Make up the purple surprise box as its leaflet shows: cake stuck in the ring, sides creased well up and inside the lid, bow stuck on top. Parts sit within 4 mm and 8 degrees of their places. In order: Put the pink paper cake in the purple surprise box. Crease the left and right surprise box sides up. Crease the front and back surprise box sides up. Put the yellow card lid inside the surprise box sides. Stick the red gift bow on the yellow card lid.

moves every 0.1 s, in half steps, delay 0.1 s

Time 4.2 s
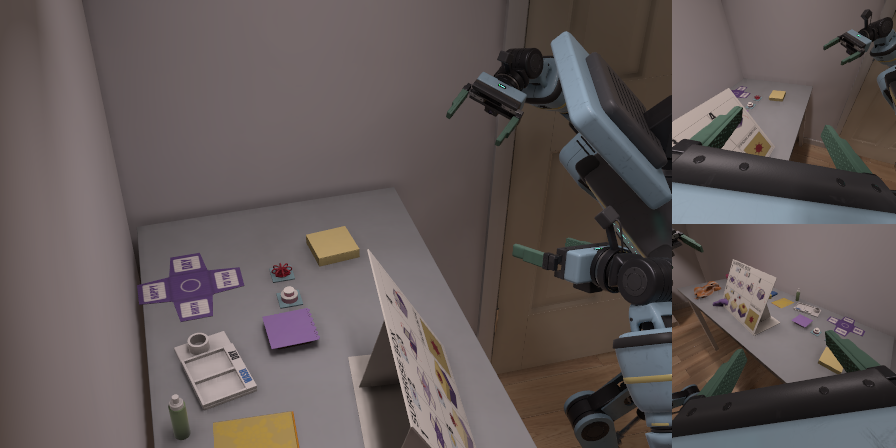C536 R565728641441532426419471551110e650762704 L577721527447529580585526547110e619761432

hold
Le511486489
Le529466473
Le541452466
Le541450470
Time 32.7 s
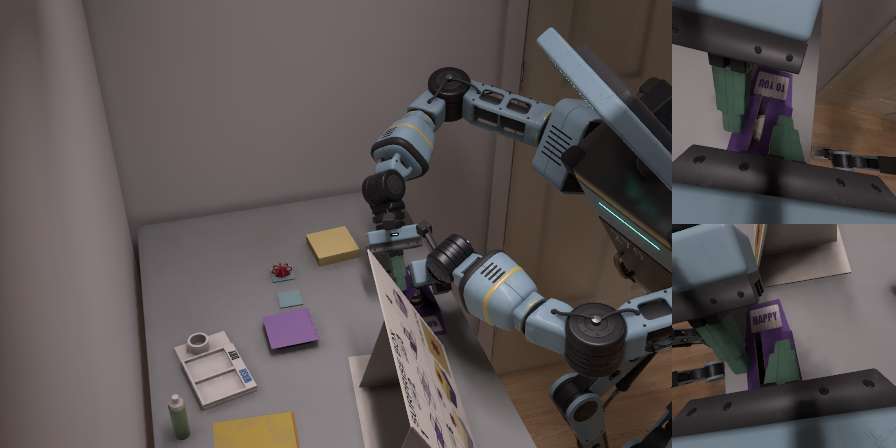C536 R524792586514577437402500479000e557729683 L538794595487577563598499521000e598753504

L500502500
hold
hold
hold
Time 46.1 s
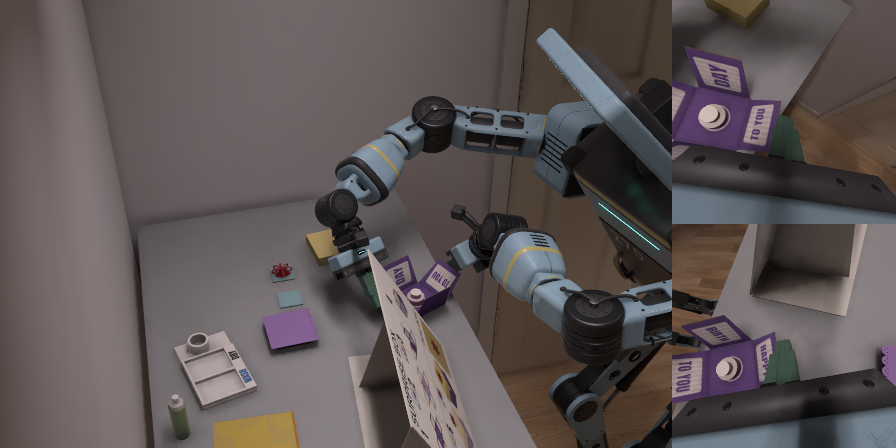C536 R512790573537577447418500442000e545733655 L552792608463576553581499558000e597747505

R520482515 L478484487
R522484517 L478486485
R522492515 L476494482
R524502516 L476502482
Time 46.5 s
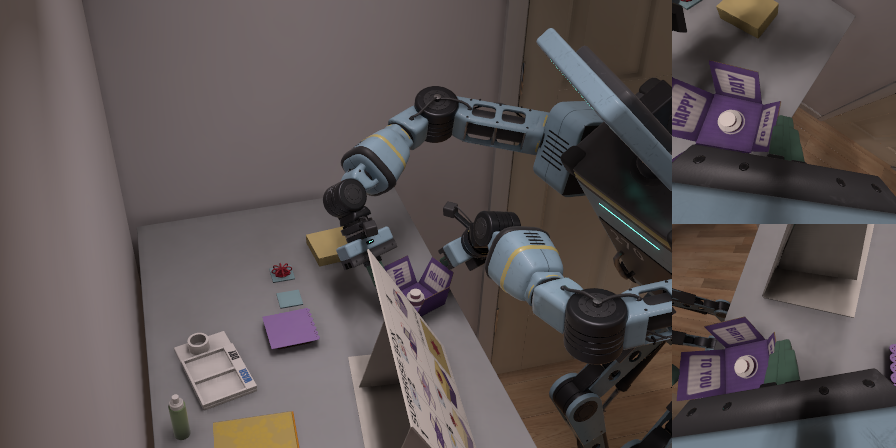C536 R517787577537577447418499442000e547730661 L548789604463577553581499558000e597745504

R524508516 L476510484
R522512517 L476512484
R520512517 L480510485e501498496
R520508513 L482508487
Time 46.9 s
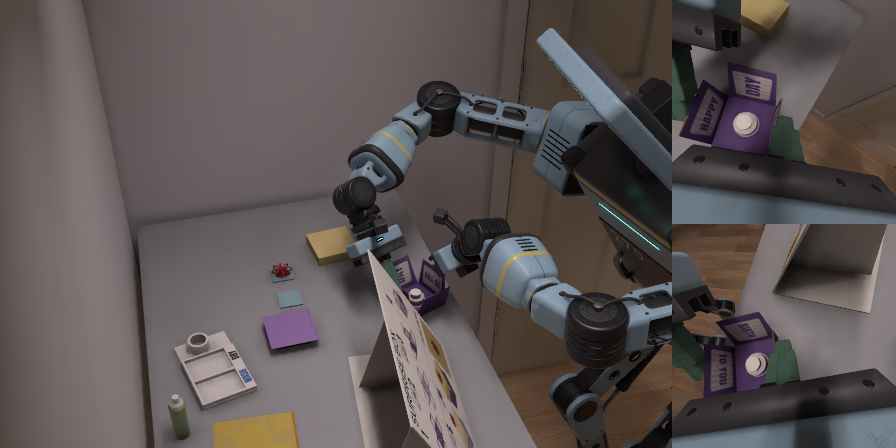C536 R522789580537577447418500442000e549729667 L542791601463576553581499558000e598747503

R519506511 L482510487
R517510511 L482514487
R513514510 L485516490
R511512508 L489512492
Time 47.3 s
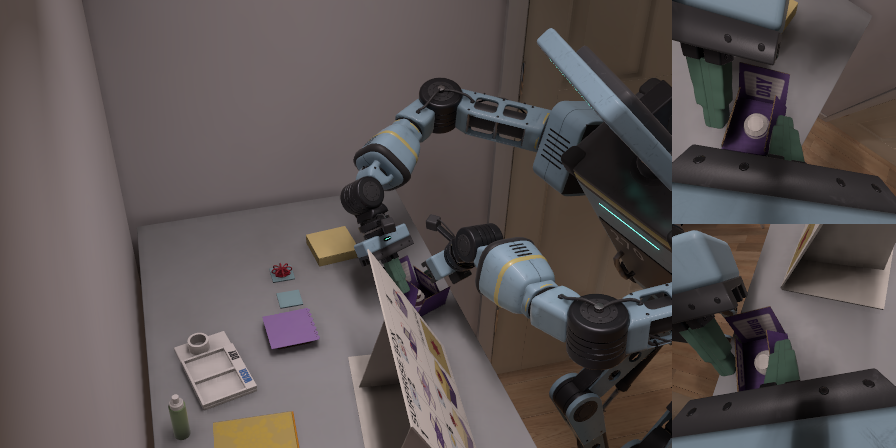C536 R526791583537577447418500442000e551730671 L539793598463577553581499558000e598747502

R509508507 L493508495
R507506505 L493506495
R504504503
hold
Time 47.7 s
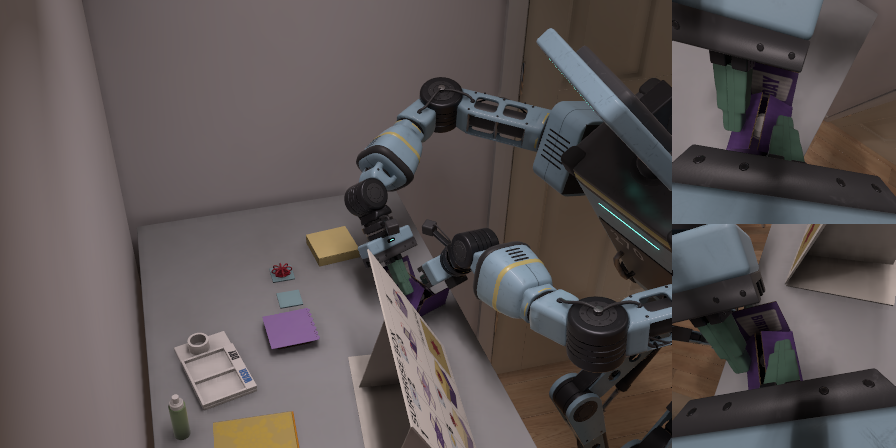C536 R528792584537577447418500442000e551730673 L537794597463577553581499558000e598748502

hold
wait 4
R502502500
L502500502
hold
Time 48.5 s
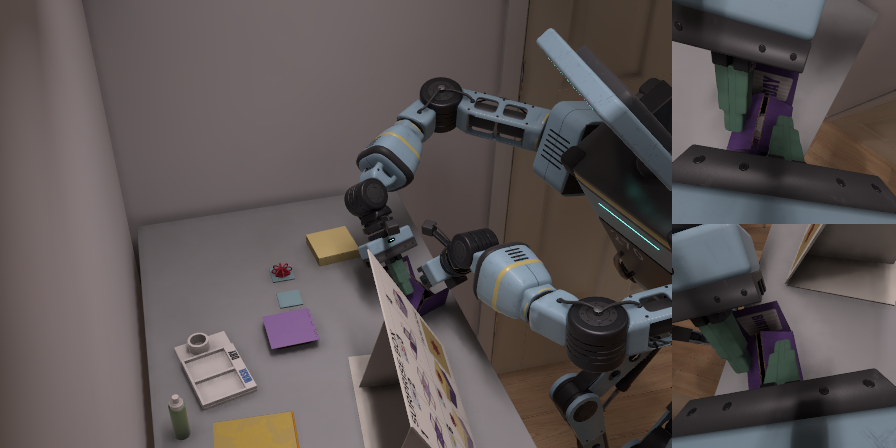C536 R528792584537577447418500442000e551730673 L537794597463577553581499558000e598748502

L500500500
hold
hold
hold
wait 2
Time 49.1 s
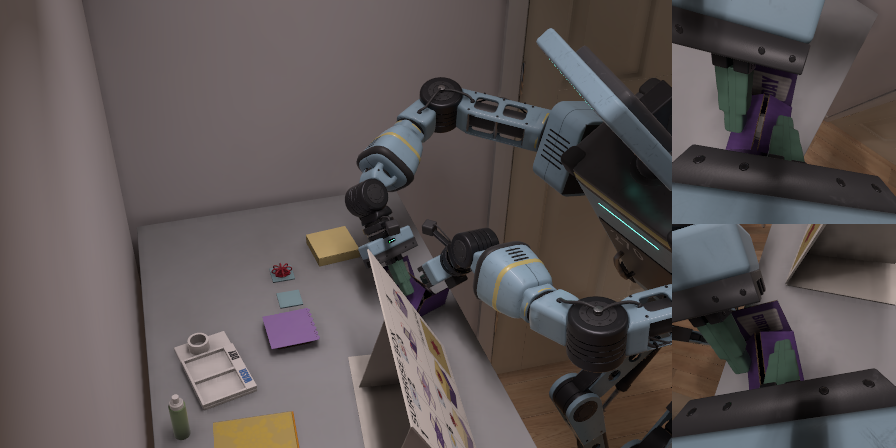C536 R528793584537576447418500442000e551730673 L537794597463577553581499558000e598748502

hold
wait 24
R494496499 L501496504
R488490496 L505494507
R485486492 L511490510
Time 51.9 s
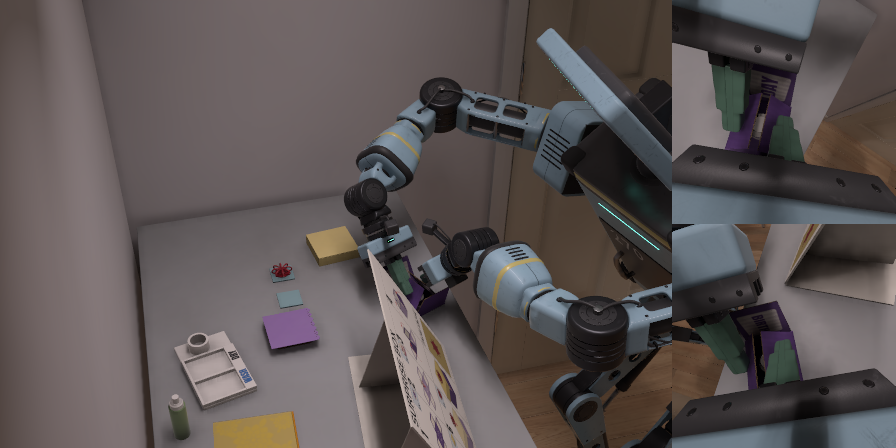C536 R526792584537576447418500442000e551730672 L538794598463577553581499558000e598748502

R483488489 L515488510
R480490487 L518488513
R478490485 L524488518
R465480475 L533484523
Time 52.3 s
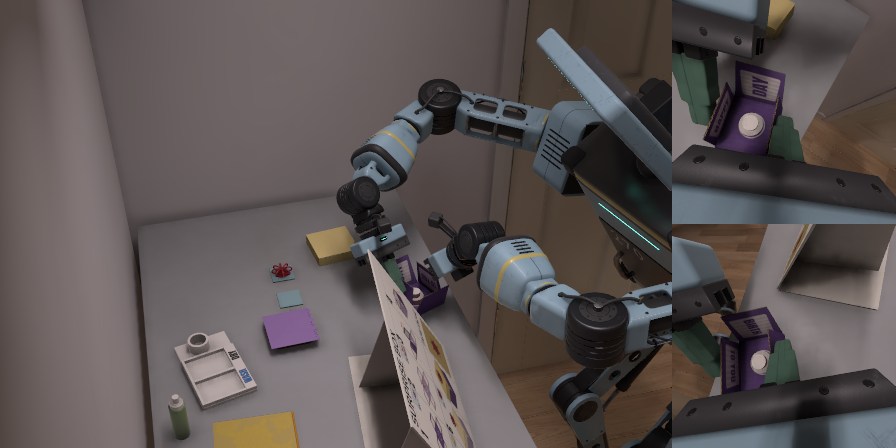C536 R523789581537577447418500442000e550729669 L541791600463577553581499558000e598747503

R452468471500500500540 L540474528
R449446490500502500540 L541448520
R452434523500506500540 L538426504500498500540
R455458568500510500540 L529440456498492500540
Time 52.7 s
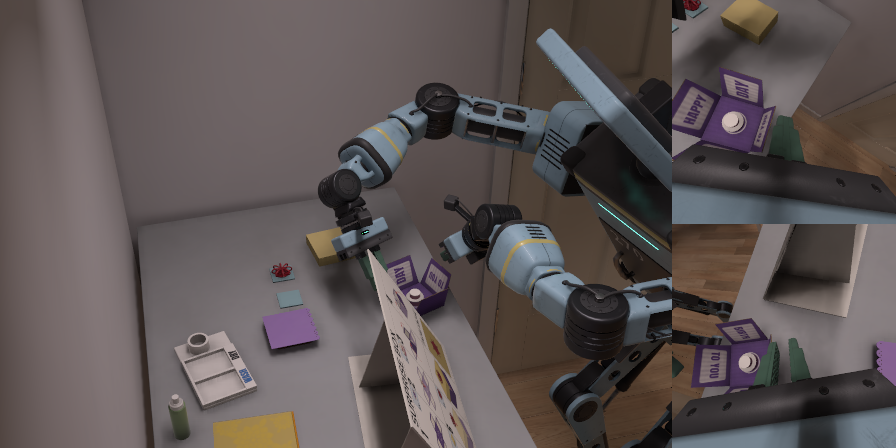C536 R511778580536576447417500444029e548726661 L550780604462576552581500559000e598740503

R456496605500514500540e515512559 L522470410498486500540e526476421
R454516620500516500540 L515490389500484500538e539484403
R455518623500514500540 L513494385500484500500
R458516621500514500538 L515496385500484498500
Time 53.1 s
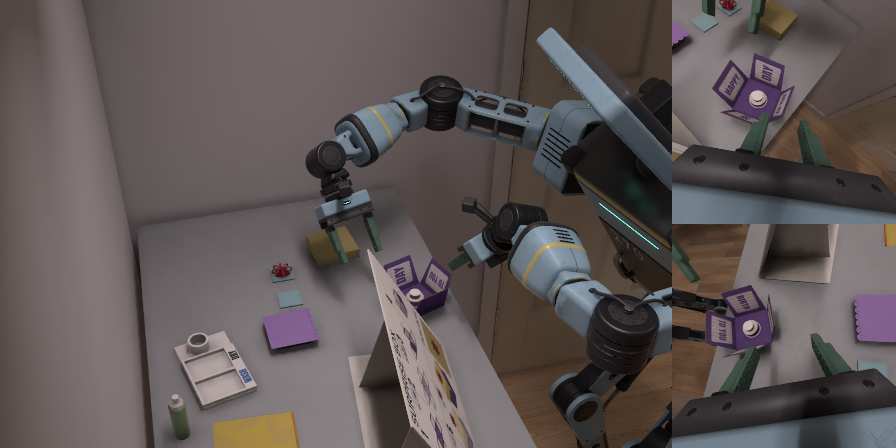C536 R503778601531576443412500452080e551728671 L554776586457576548575500566048e603736489

R458514621500516500500 L515496385500484498500
R458514619500514500500 L514496391500484500500
R459516613502514500500 L513496399500484500500e561492430
R467512588502510500500 L510498421498488498500e548492451
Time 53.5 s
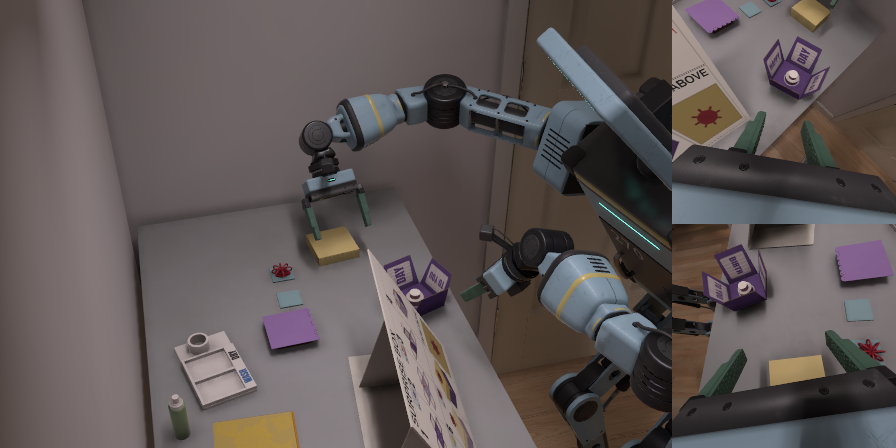C536 R493782628524576440408500462110e554731679 L557774561451576543566500575050e615737469

R476508563500508500500 L506498444498492498500e536498465
R488504528 L504500472e519500483
R497502508
L500502500500500500500
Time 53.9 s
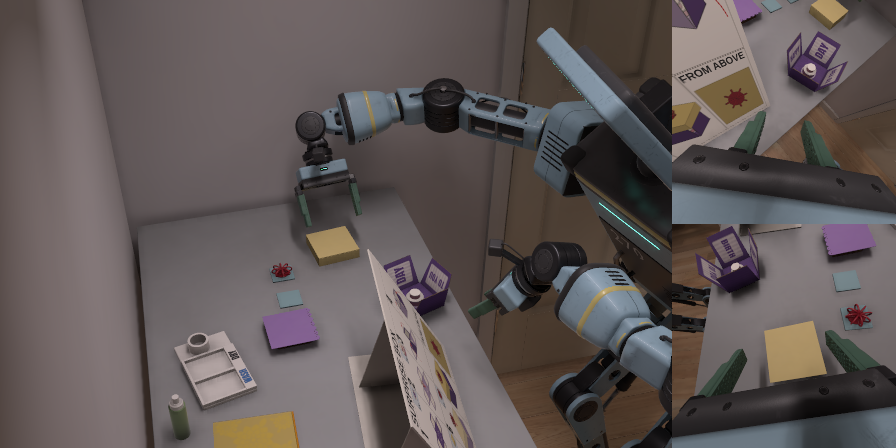C536 R489783639522576438406500467110e554734679 L558774551450577540562500578050e623736461

hold
R500500500
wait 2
R497522493500502500500
R496544487
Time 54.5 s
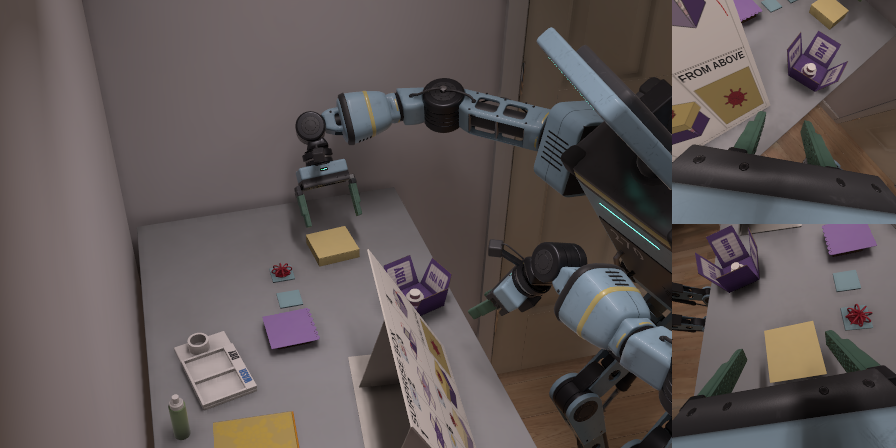C536 R489783639521576439406500467110e554734679 L558774551450577540562500578050e623736461

R496550487500502498500
R496544489500502500500
R499538494
R500534498 L500500500
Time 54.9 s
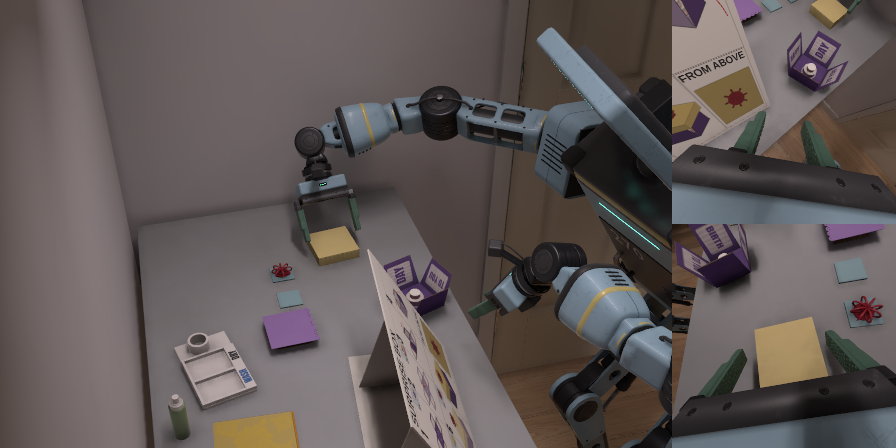C536 R488793636521576438405500468110e552738676 L558774551450577540562500578050e623736461

R500532500
R500530500
R500518498
hold
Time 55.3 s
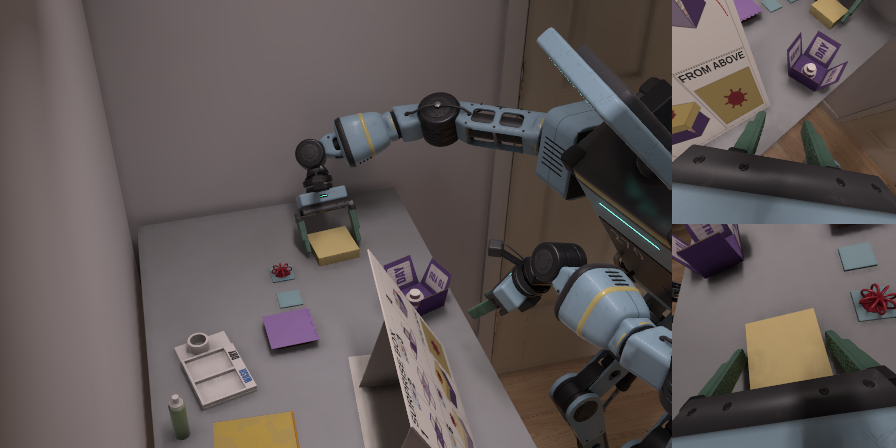C536 R488801636521576438405500468110e552742675 L558774551450577540562500578050e623736461

hold
R500498502500500500478
hold
hold
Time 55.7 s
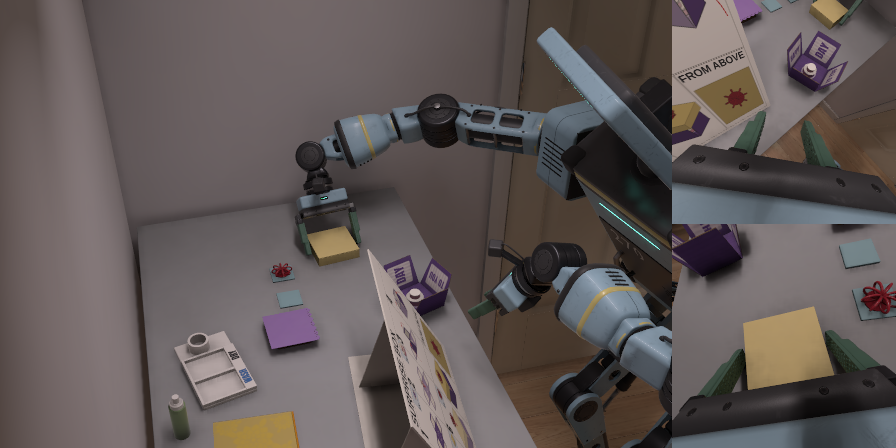C536 R488801636521576438405500468099e552742675 L558774551450577540562500578050e623736461

hold
hold
hold
R500474498 L498510528503488505500
R501446496 L495522558506476511500
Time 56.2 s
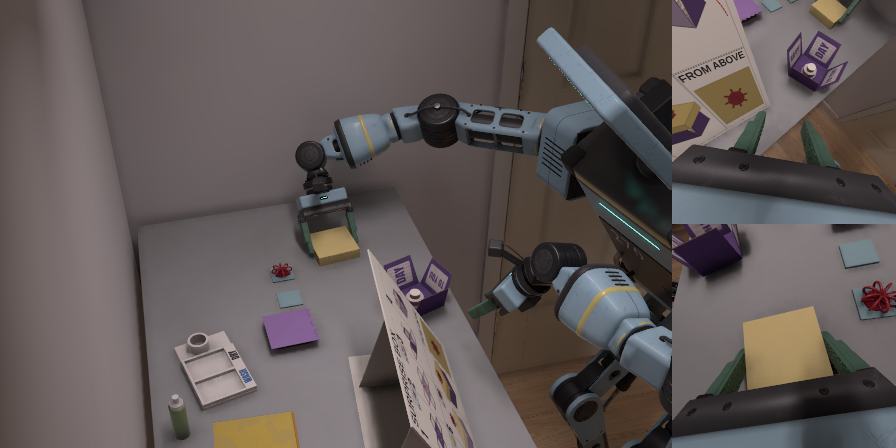C536 R488800636521576438405500468097e552742675 L558774552449576539561500579050e623736461

R511430483498498498500 L497530587508466515500
R525426465497494493500 L495536602509458520500
R543438440494488489500 L494538608509456522500e418556627
R559454418492484485500 L493540604509458522500e431554637
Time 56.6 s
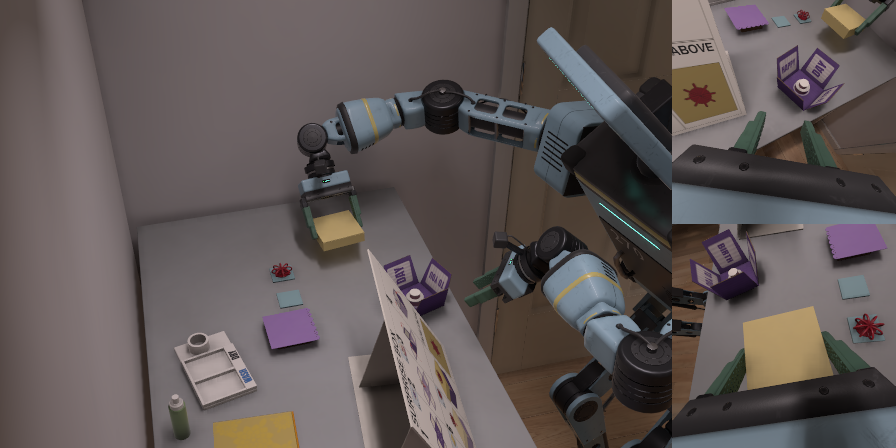C536 R492785630525574438406502465097e554734678 L557781571431567528538500593050e610744476

R564464409491484482500 L490546579506468517500
R567466407491482482500 L486550551502480510500
R567466407493482481500 L484552524501490506500
R566468409495482481500e486498474 L484546510
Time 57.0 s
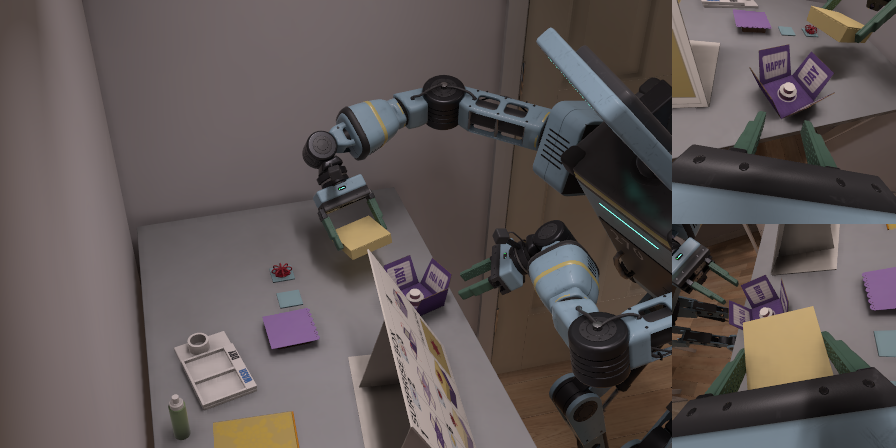C536 R507777611542566438413511453097e553731677 L555791587420558515518500598050e600755500

R561472416497482481500 L491528503
R553480427496484483500 L498510502
R535504453498490490500
R517526478
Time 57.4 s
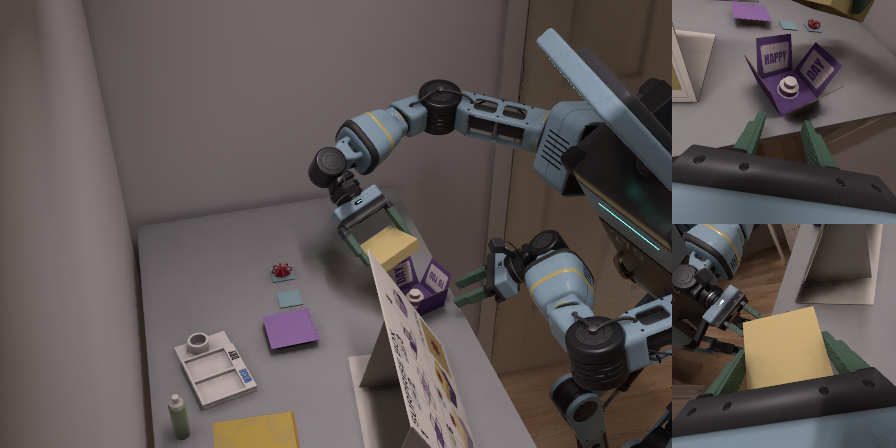C536 R519772593557559443421521442097e550730670 L553797587419557514517500599050e600759502

R505522493
R502508498
R500500500500500500500
hold
